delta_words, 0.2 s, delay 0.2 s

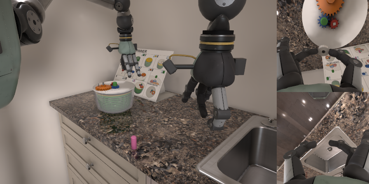R 139 187 367, -2 100 1, -1 -1 100, 30, tips 0 -25 129, 23 103 129, 0 22 131, -23 102 130. L -59 195 927, 0 100 0, -41 0 91, 25, tips 0 24 129, 23 -91 138, 0 -19 130, -23 -91 138. Base. Camera 386, -1 31 95, 100 2 0

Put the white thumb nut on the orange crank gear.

R away 3 tipaway 0 open 1t500500500i500500500m500500500r500501499 L left 15 down 1 near 2 ccw 8 close 14t500498499i500500500m500503499r500496497 B500500501
